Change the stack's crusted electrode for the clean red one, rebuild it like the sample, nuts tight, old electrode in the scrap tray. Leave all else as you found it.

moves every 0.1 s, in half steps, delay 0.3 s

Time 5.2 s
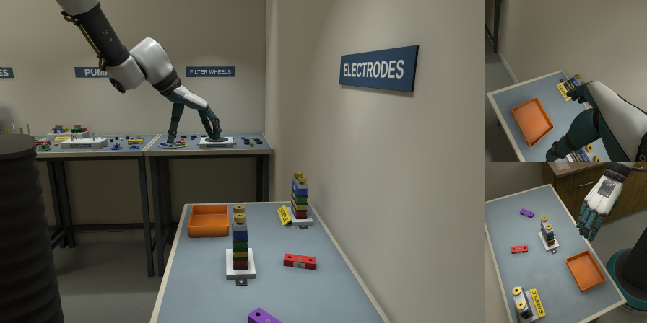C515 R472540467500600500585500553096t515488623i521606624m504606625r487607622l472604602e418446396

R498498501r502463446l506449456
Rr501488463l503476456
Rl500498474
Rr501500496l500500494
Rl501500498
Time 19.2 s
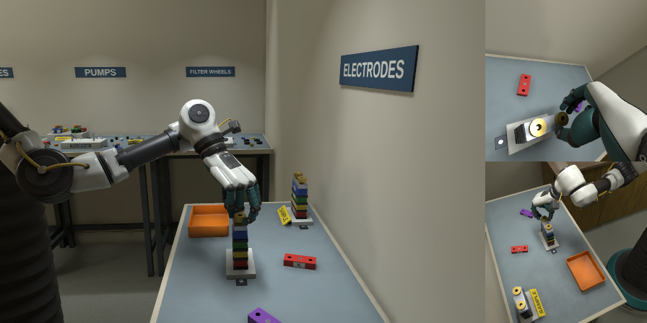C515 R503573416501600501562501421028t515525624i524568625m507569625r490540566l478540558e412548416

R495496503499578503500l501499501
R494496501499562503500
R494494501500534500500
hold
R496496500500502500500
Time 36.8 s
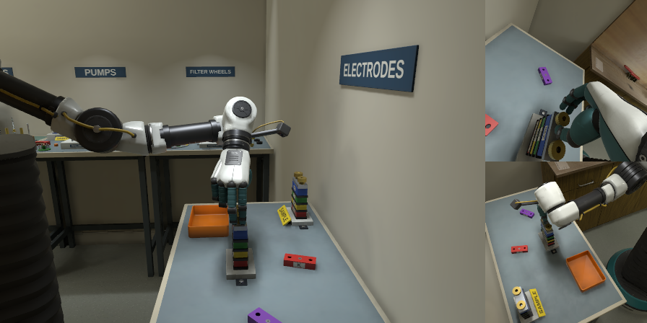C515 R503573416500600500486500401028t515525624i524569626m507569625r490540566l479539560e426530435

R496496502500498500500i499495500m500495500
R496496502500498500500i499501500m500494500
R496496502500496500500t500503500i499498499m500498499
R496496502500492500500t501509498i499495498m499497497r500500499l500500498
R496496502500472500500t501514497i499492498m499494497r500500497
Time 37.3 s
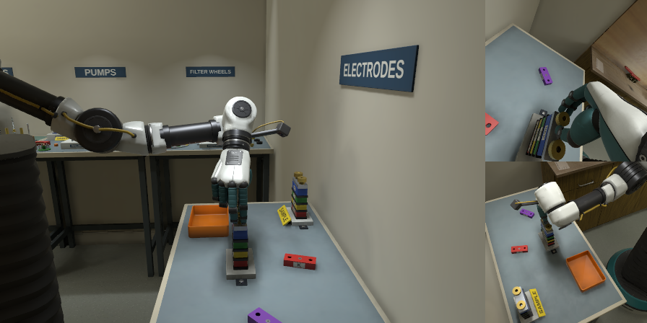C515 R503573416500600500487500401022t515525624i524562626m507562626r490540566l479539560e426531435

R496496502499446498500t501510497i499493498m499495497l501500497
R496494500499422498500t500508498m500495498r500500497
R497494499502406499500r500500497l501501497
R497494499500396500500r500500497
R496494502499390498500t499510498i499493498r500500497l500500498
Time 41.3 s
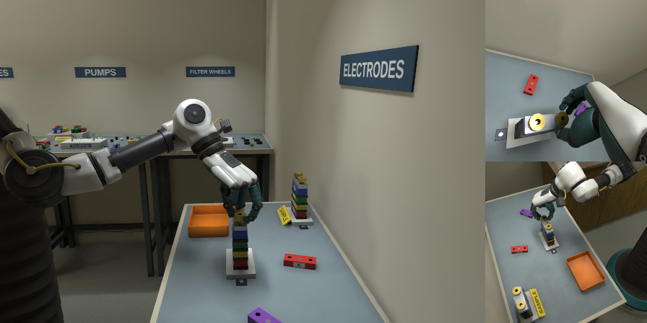C515 R503573416501600501575500434027t516526624i524568626m507568625r490540559l478541553e410548410

R496496502499588503500l501499503
R496496502498576501500r500500502
R496496502498560501500r500500502l500500502
R496496500500532500500r500500502
Rr500500502
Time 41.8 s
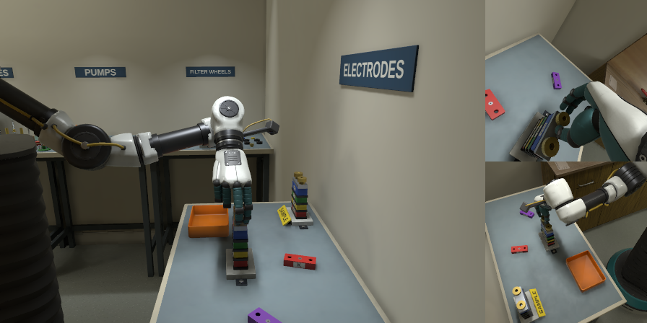C515 R504573416500600501500501400028t515525624i524568625m507569626r490540563l479539558e423535433

hold
hold
Rt500504500i500496500m500495500
R496496502500498500500
Rt500499500i500496500m500494500
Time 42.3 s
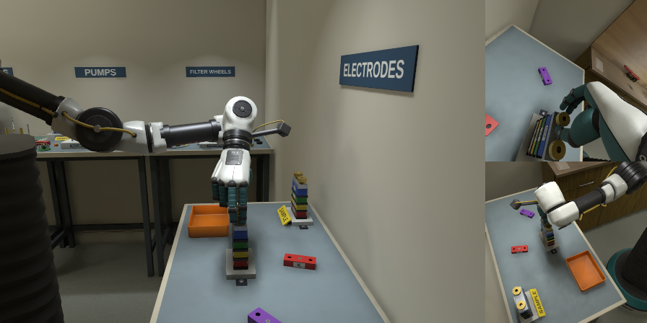C515 R503573416500600500486500401028t515525624i524568625m507569626r490540566l478539559e426530435

R496496500500498500500t500498500i500495500m500494500
R496496500500496500500m500499499
R496496500500492500500i500495500
R496496502500472500500t500502500i499500500m499498499
R496496502500446500500t501508499i499497499m499494499r500500499l501500499
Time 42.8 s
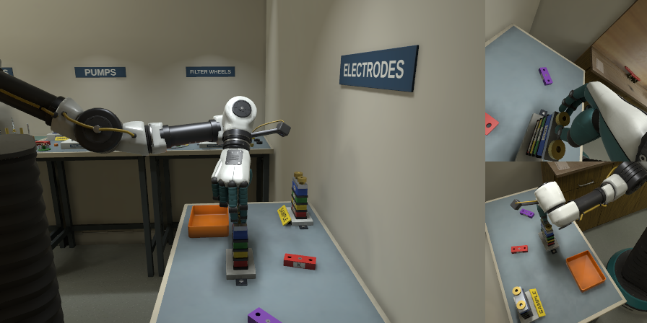C515 R503573416500600500487500401022t515525624i524562625m507563626r490540566l478539559e426531435

R496496502499420498500t501512497i499495498m499492498r500500497l501500497
R496496502501406497500i499494498m500493498
R496496502500396500500t500511497i499493498m500493498r500500497
R496494502500390500500t500512497r500500497l501501497
R496494502499388498500t500513497i499492498m500492497
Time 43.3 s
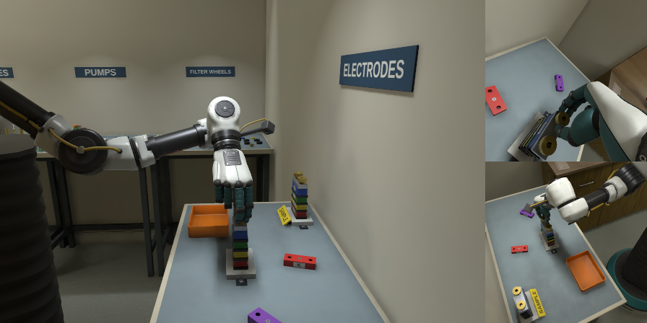C515 R503573416500600500530500405019t516528624i524562625m506561625r490540564l479539558e419541428

R496494502502388499500t500515496i499491497m500491496r500500497
R496494502502388499500r500501497l500500498
R496494502502390499500t499515496l500500498
R495494503502398499500i498491497r500501498
R494494501502408499500r500501498l500501499
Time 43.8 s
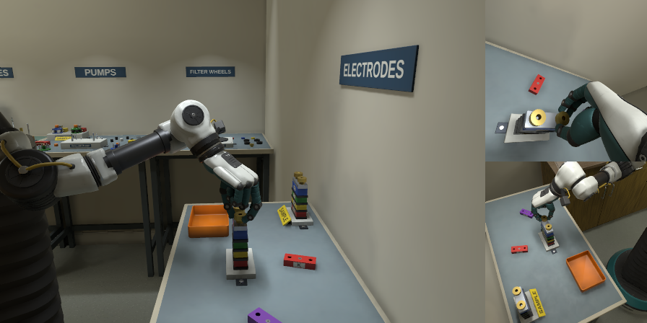C515 R504573416500600500598500481018t516528624i525561625m506561626r490540559l479540554e406545393

R496494500502416499500
R497494499500420500500
R496494497501422502500t502514496m499489495r500501499l500501499
R496494497501420502500
R498494496500420500500
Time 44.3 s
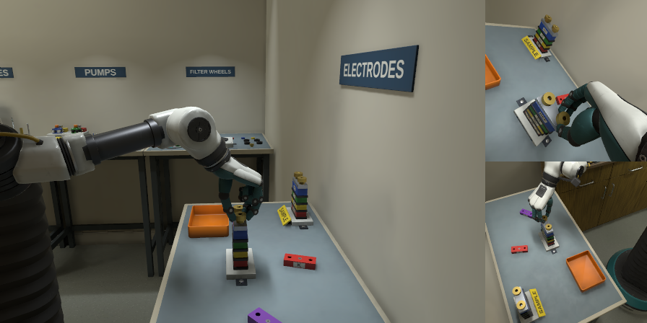C515 R503573416501600500581500559018t514529624i524561625m506562626r490541557l478541552e407531379

R498494496500420500500
R495494498500436500500
R495494498501466502500
R495494498
hold
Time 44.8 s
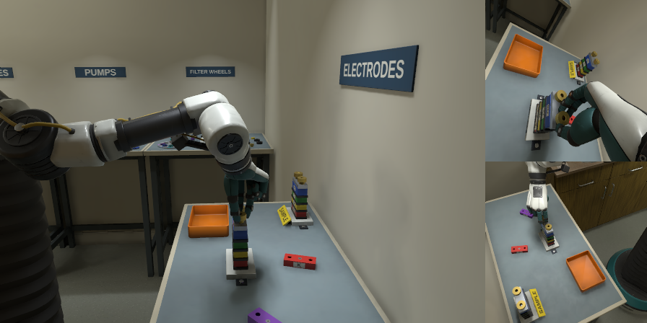C515 R504573416501600500526500597018t515528624i524562625m506561625r490542556l478542551e420527394

hold
R495494498500504500500t500507498i499495498m500495498
R495494498500510500500t501500500i500499500m500499500
R496494497498538501500t500498500i500502500m500502500
R496496497498566501500t500496500i500504500m500504500
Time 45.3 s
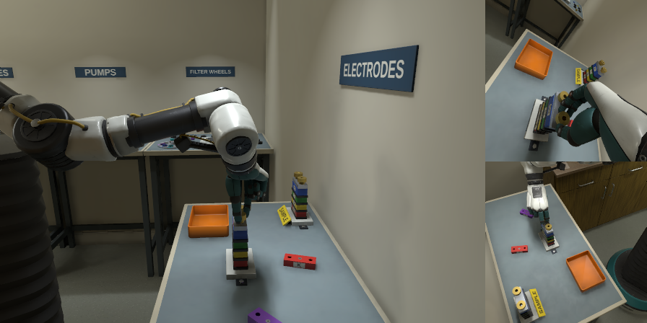C515 R504573416500600501522499598018t515528624i524562625m506561625r490542556l478542551e421527396

R495496498500582500500t500496500i500504500
R496496500503584501500t500499500m500502500
R496494502502582499500i500501500m500501499
R497496504502582499500
R498496505502582499500
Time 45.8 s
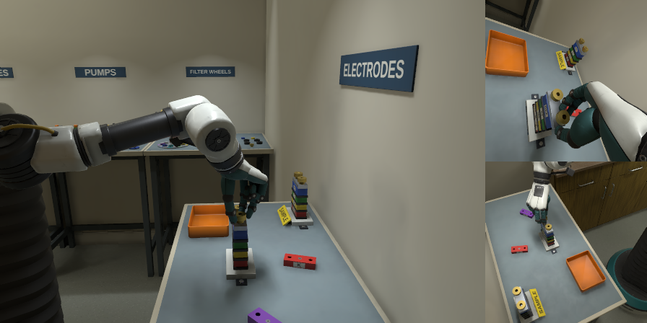C515 R503573416500600500568500573027t515524624i525567626m506566626r490542556l478542551e410530381

R498498505501588502500
R499498503500600500500i499501500m500502501r500500503l500498504
R500498500500608500500r500499504l500499503
R498498501500612500500r500498507l501498506
R499498503499612503500m501501500
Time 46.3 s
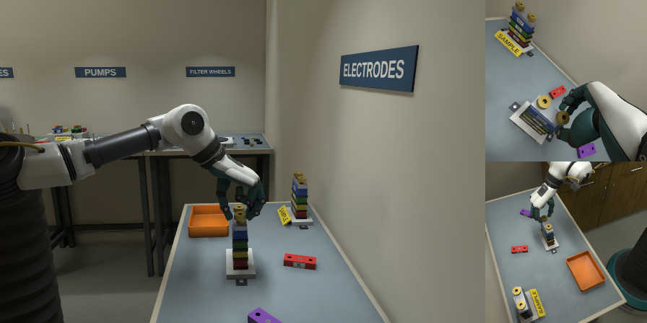C515 R503572416500600501600500504027t515525624i525567626m506567625r490542557l478541552e405540385

R497498504499612503500r500499504l500500503
R497498504499610503500l500500502
R496498502499610503500r500500502l500500502
R496498502499604503500
R496496502499590503500
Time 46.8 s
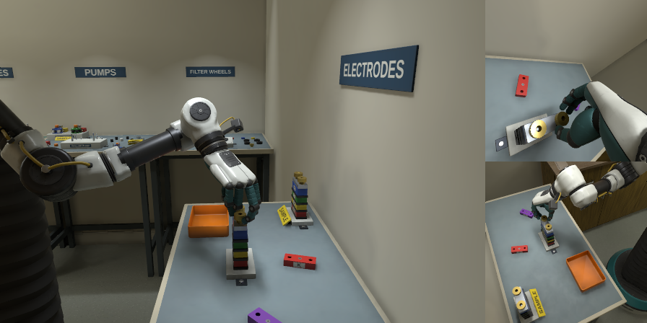C515 R503572416501600501559501419028t515525624i524568626m506569626r490540564l478540558e413547417

R496496502499578503500
R494494501498554501500
R494494501500524500500
R493496499500506500500
hold
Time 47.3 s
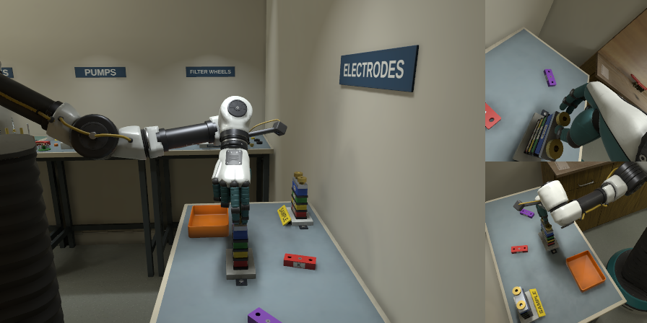C515 R504573416500600500489500401028t515525624i524568626m507569626r490540566l478539559e426531435

hold
R498496501t500504500i500494500m500494500
R498496501500498500500
R498496501t500501500i500494499m500494499
R497496499500498500500t500499500i500493500m500494500
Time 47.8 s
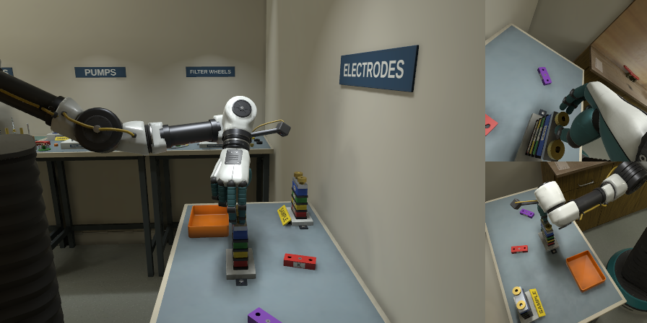C515 R503573416500600500486500401027t515526624i524567626m507568626r490540566l478539559e426530435

R496496500500496500500t500504499i499497499m500498499
R496496502499492498500t501511497i499496498m499496498r500501498l500500498
R496496502499472498500t502518495i499494497m499495496r500500497l501500497
R496496502500446500500t501512497i499495498m500496498
R496494500500420500500m500495498r500500497l501501497
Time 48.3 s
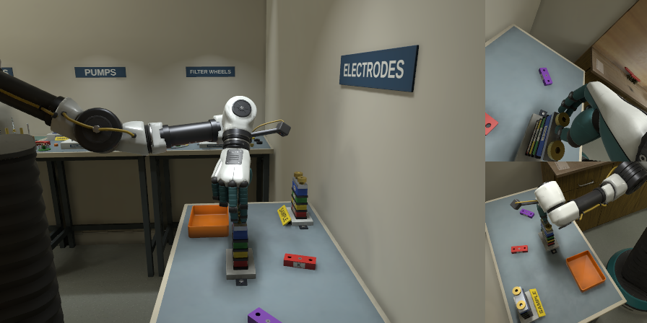C515 R503573416500600500489500401020t515527624i524562625m506562625r490540565l478539559e425531435

R497494499502406499500t500510498r500500497
R497494499501396497500t500511497i499494498l500500498
R497494499499390498500t499513497i499493498m500495498r500500497l500500498
R497494499499390498500t499515496i499492498m500494498l500500498
R498494501500390500500r500501497l500501498
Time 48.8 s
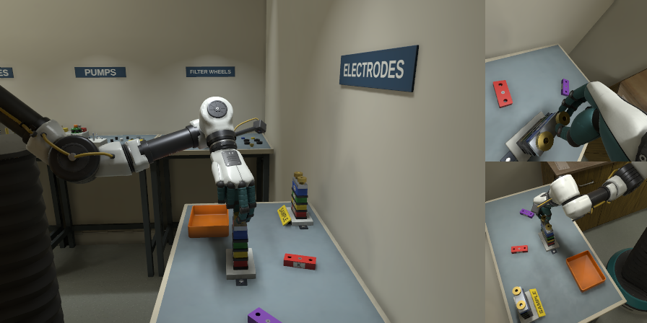C515 R504573416500600501555501417019t516528624i524562625m506562625r491540561l479540555e414547419

R496494502500386500500l500501498
R496494500502388499500
R497494499502396499500r499501499l500501499
R497494499502410499500
R497494499502418499500
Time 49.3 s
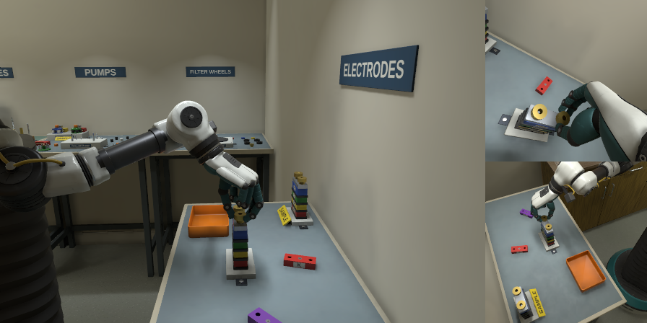C515 R503573416500600499600500501018t516529624i524562626m506562625r491541557l479541552e405541387

R497494499503418501500t498513496i498491497r500502499
R499496498501420502500
R499496498500422500500
R499496498500422500500
R498496496500420500500
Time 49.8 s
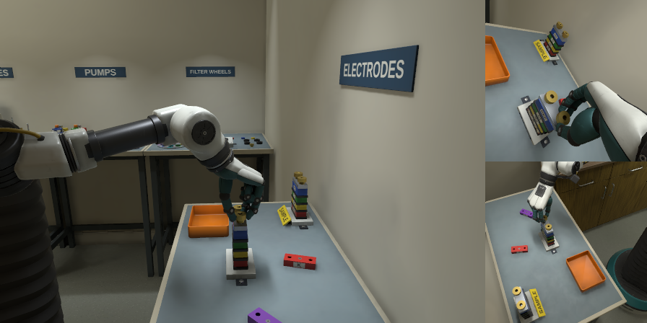C515 R503573416500600500571500570018t515530624i524562626m506563625r490543556l478542551e409530381

R497494499503436501500
R497494499503466501500
hold
hold
hold
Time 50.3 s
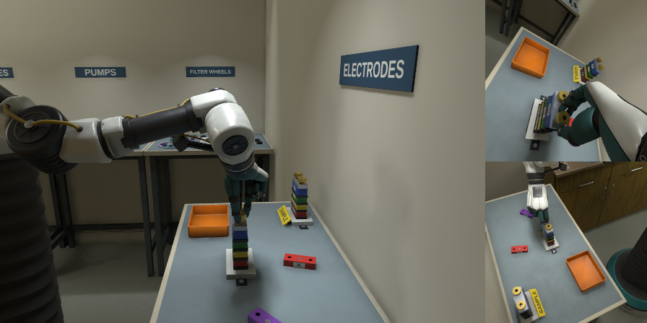C515 R504573416501600501522499597018t515530624i524562625m506563625r490543556l478542551e421527395

R496496500500500500500
hold
hold
hold
R496496502500500500500
hold
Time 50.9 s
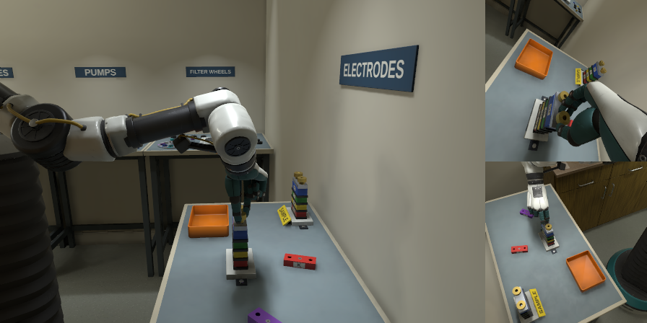C515 R503573416501600501521499598018t515530624i524562625m506563625r490543556l478542551e421527395

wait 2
R497496499500504500500t499509498i499494498m500495498
R497494499498512501500t500503499i500498499m500498499
R498494496498536501500t500499500i500501500m500501500
R498496496498562501500t500497500i500503500m500503500
R496496497500578500500t500497500i499504500m500504500
R496496500502582499500
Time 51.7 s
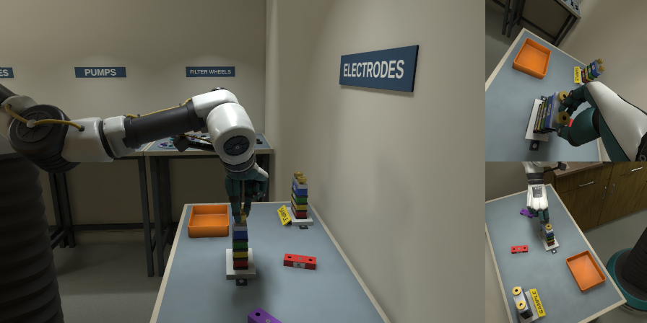C515 R504573416500600500532500595020t515528624i525563625m506563626r490543556l478542551e419528392

R496496505502582499500t500499500
R497496506502582499500
R497496506502580499500t500501500
R497498504501588502500t500501500i500501500m500501500r500498503l500498502
R498498501501598502500t500500501r500499503l501497503
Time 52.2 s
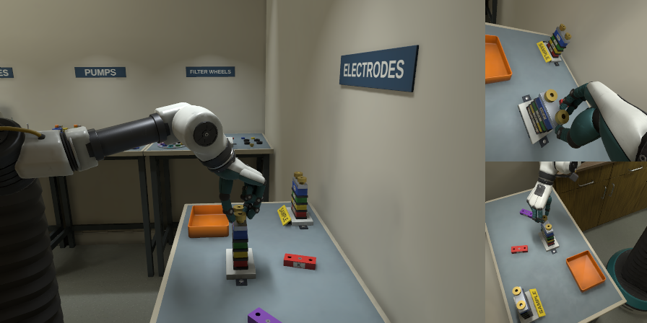C515 R503572416500600500586500551027t515526624i524568625m506567626r490543556l478542551e407532379

R501498502500608500500t500499500r500498506l501498505
R500498500500612500500t500499500r500500504
R499498503499612503500r500499503
R497498504499612503500r500500502l500500502
R497498504499612503500r500500502
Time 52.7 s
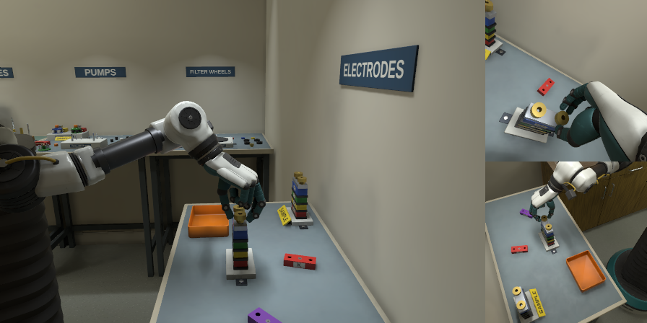C515 R503572416501600501597500477028t515526624i524568625m506568626r490541561l479539555e405543390

R496498502499612503500r500500502l500500502
R496496502499602503500r500500502l500500502
R496496502498588501500
R496496500499576503500r500499501
R496496500499558503500r500499501
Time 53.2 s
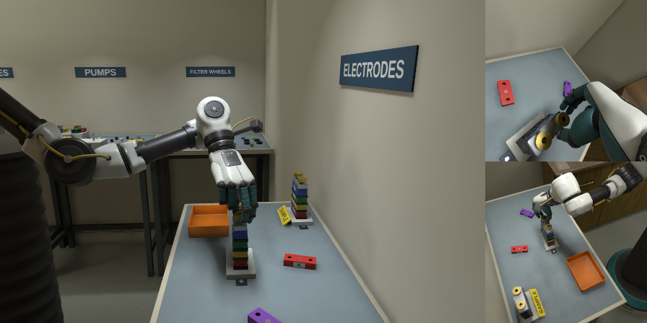C515 R504573416501600501535501406029t515525624i524569625m506568626r490541564l479539558e415545422

R494494501500532500500
R494496501
hold
hold
Rt500504500i500495500m500494500
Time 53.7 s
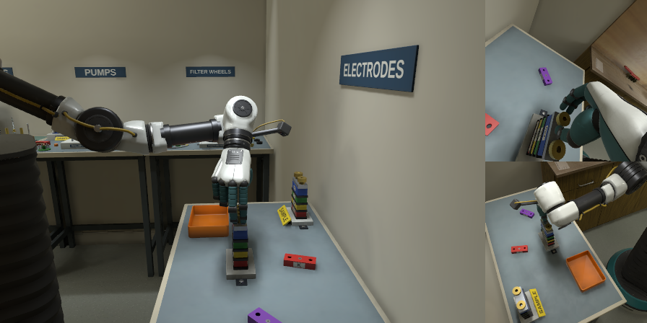C515 R504573416500600500486500401028t515525624i524569625m506568626r490540566l478539559e426530435

R496496502500498500500
Rt500504500i500495500m500494500
R496496500500498500500t500499500i500494500
R497496499500498500500m500499499
R497496499500492500500t500503500i500499500m500497499
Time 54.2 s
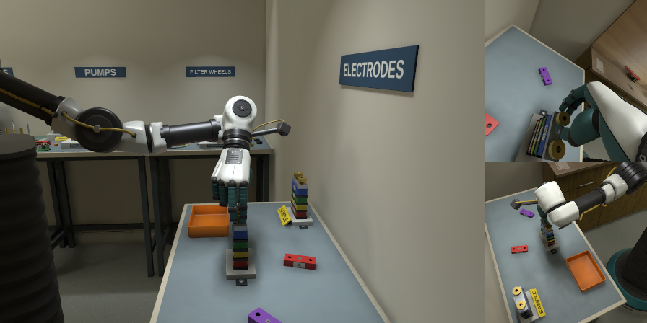C515 R504573416500600500487501401022t515527624i524564626m506564626r490540566l478539559e426530435

R496496502500470500500t501511498i499498499m500495498r500500499l501500499
R496496502500444500500t501514497i499496498m500494498r500500497l501500497
R496496500499422498500
R497496499499406498500t499512497i499494498m500493498r500500497l501500497
R496496500499396498500t499513496i499494498r500500497l501500497
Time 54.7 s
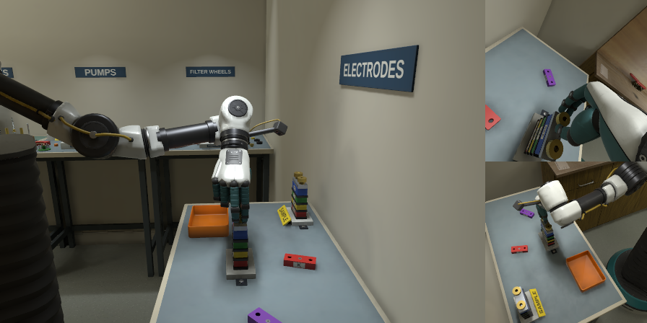C515 R504573416500600501507501400019t516528624i524562626m506563626r490540565l479539558e422537431

R496494500500392500500t499515496i499493498m500492497r500500497
R497494499500390500500t499516496i499492498r500500497l500500498
R497494499500388500500t499516495m499491496r500500497l500500498
R496494500502388499500l500501498
R496494500502388499500t498517495r499501498
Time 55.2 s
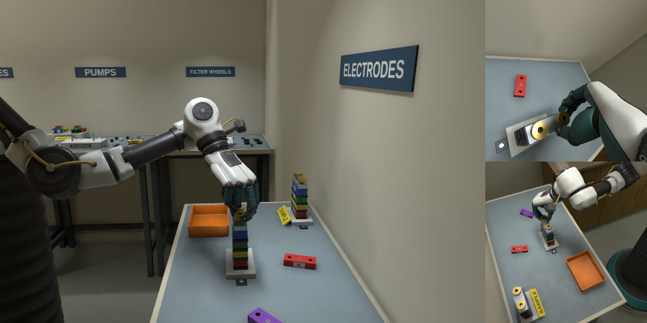C515 R504573416500600500583500444018t517528624i524561625m507562626r491540560l479539554e409548407

R496494497502396499500
R496494497502410499500
R497494499502416499500t498515495i498491497r500501499l500501499
R499494498502420499500
R500494496500422500500
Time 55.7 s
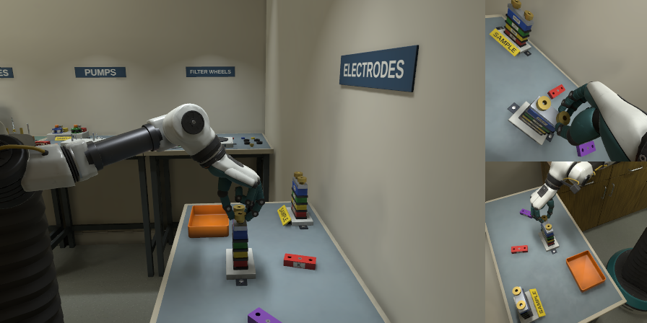C515 R503573416500600500596500527018t517530624i525562626m506563626r490540557l479540552e405538383

R500494496500420500500i498492497m500490496r500502499l500501499
R500494496500420500500
R500494496500422500500
R499494498503436501500
R497494499501466502500
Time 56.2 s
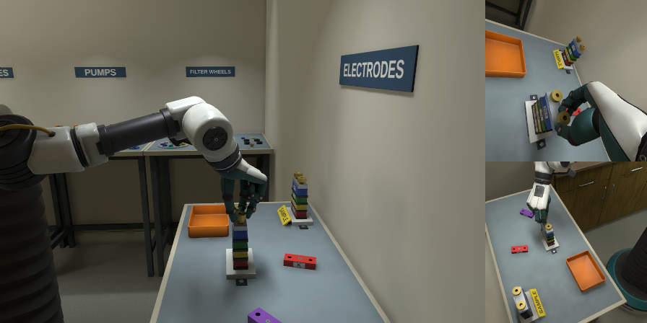C515 R503573416500600499549500587018t516530624i524562626m505563626r490543556l478542551e414529386

R496494500t497514496i498489497
hold
hold
R496494497500504500500t499508498i499495498m500496498
R496494497500510500500t501500500i500501500m500499500
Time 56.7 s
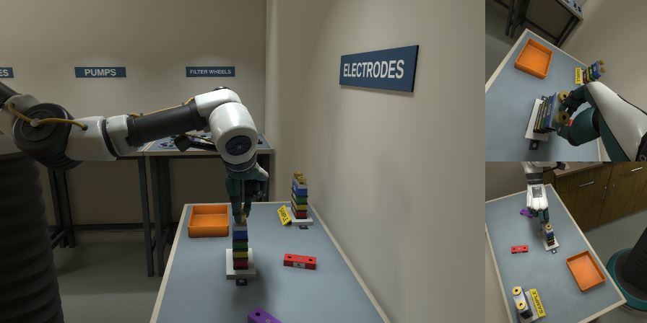C515 R503572416500600500522500598018t515530624i524562626m505562626r490543556l478542551e422527396

R498494496500536500500t501498500i500503500m500502500
R498496496501564502500t501496500i500504500m500504500
R495496498501580502500i500503500
R494496501501582502500t500499500
R496494505502582499500i500501500
